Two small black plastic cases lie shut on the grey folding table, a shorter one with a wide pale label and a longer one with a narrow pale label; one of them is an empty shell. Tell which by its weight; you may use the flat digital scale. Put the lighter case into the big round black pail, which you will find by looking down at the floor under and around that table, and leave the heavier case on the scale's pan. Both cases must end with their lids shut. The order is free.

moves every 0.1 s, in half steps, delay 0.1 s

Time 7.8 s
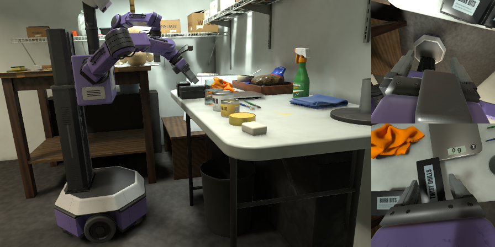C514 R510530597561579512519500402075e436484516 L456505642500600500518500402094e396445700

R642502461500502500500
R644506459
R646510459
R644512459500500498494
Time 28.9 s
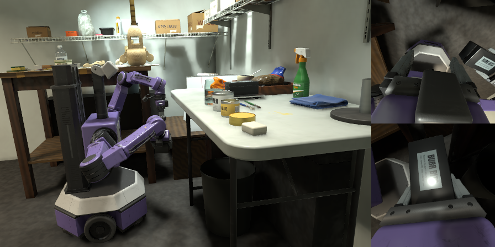C514 R462613592505571570600500493074e405599495 L456591642500600500518500402094e396531700

R582528486
R609538483498504498500
R627544481
R639546481496504500500
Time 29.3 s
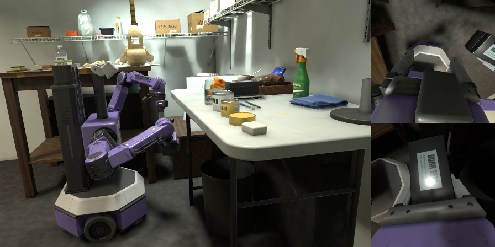C514 R474617590505571570600500492074e410597496 L456591642500600500518500402094e396531700

R643546483
R647546486496504500500
R646546491496504500500e594474552
R648546496494504497500e599478562
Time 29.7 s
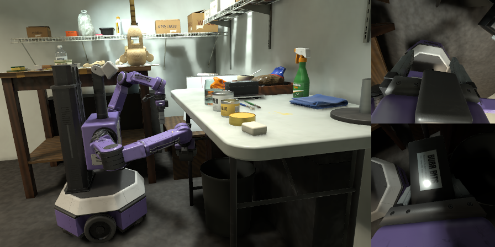C514 R496624588506572569600501491074e422591501 L456592642500600500518500402094e396531700

R647548504492504499500e602488573
R646550510492504499500e603488585
R641556519488504499500e607496600
R632568528484504500500
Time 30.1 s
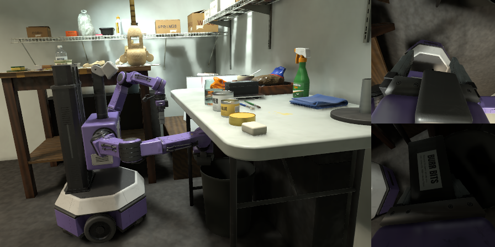C514 R518632588506575566599501489074e438588512 L456592642500600500518500402094e396531700

R615586536474502501500
R592606541466500502500
R564626538457500503500
R539640531453498502500
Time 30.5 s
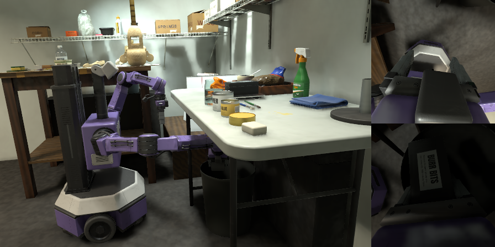C514 R535645593505583555599501489074e453589529 L456592642500600500518500402094e396531700

R518648520449498502500
R503652510447496504500
R494654501447496504500
R491650495449496504500
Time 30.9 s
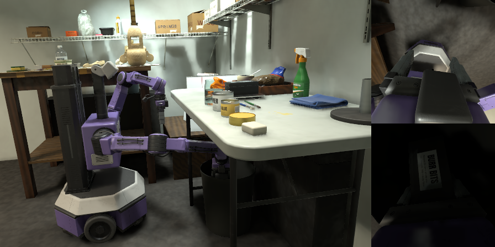C514 R539667596503595532600500490074e461594546 L456592642500600500518500402094e396531700

R489638491453496502500
R489620489460496501500
R492600487466496502500
R493586487472496501500
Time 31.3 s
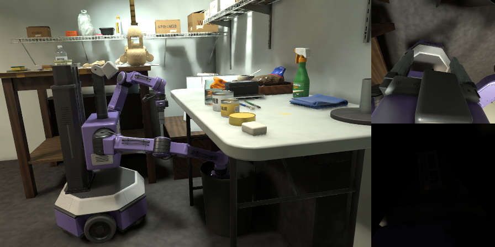C514 R537689595501600508600500492074e464603560 L456592642500600500518500402094e396531700

R493572489476498501500
R493560489480498500500
R497540494486500500500
R498522496492500499520
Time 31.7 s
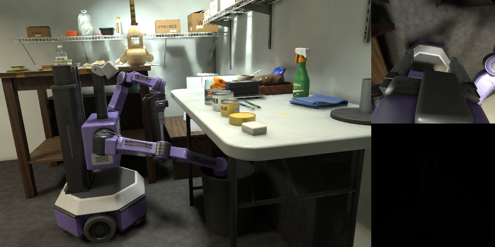C514 R536700593500600495600500494074e463612570 L456592642500600500518500402094e396531700

R500508500496500500500
R500502500
hold
hold
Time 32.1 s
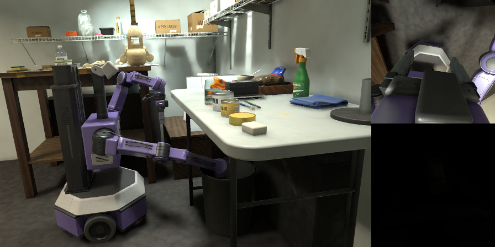C514 R536702593500600493600499494094e462615573 L456592642500600500518500402094e396531700

hold
hold
hold
hold
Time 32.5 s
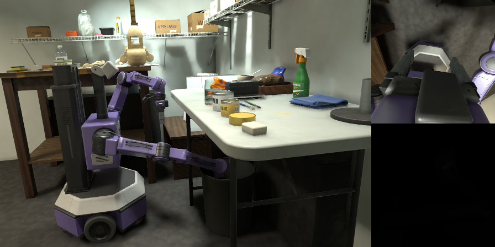C514 R536702593500600493600499494094e462615573 L456592642500600500518500402094e396531700

R502478504508500501500
R503452506516500500500
R507414511526502499500
R508386515536502498500
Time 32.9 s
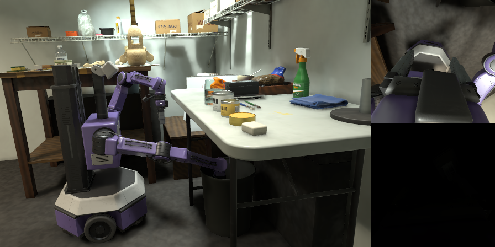C514 R536698593500600497600500494094e463613571 L456592642500600500518500402094e396531700

R510364517543504497500
R510354517549504498500
R510348513551504496500
R509346507551504496500
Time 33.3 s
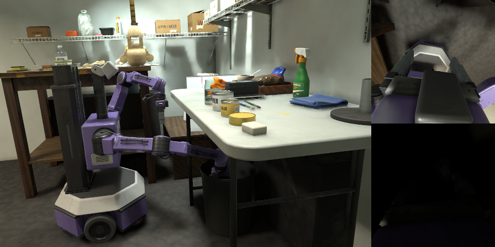C514 R538679595502598519600500492094e463600556 L456592642500600500518500402094e396531700

R504346498551504496500
R497348490551504496500
R482356480549502496500
R469368472545502495500
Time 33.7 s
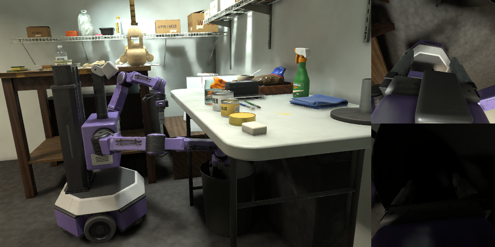C514 R538655595505590544599500489094e460593542 L456592642500600500518500402094e396531700

R459394473535502496500
R456424477526500499500
R467456486
R481480492
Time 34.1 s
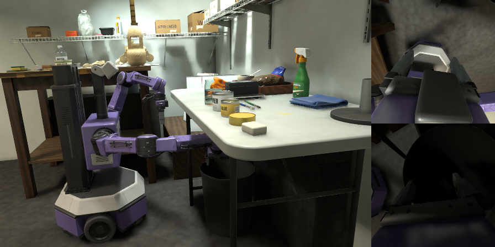C514 R533639591507580560599500488094e452589527 L456592642500600500518500402094e396531700

R492492497
hold
hold
hold
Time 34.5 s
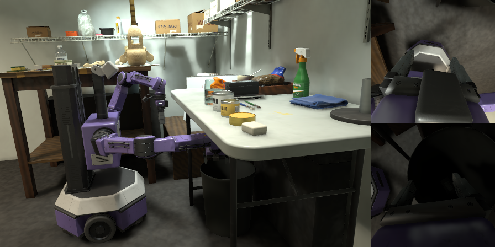C514 R531638591506579561599500489094e450589525 L456592642500600500518500402094e396531700

hold
hold
hold
hold
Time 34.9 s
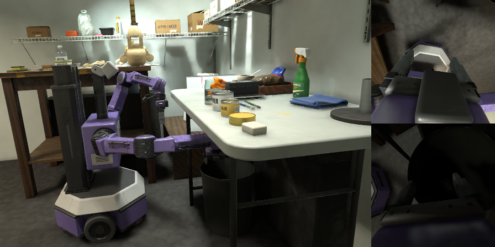C514 R531638591506579561599501489094e450589525 L456592642500600500518500402094e396531700

hold
hold
hold
hold
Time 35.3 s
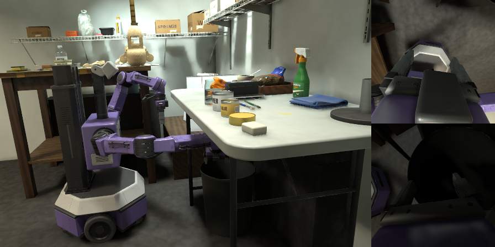C514 R531638591506579561599501489094e450589525 L456592642500600500518500402094e396531700

done
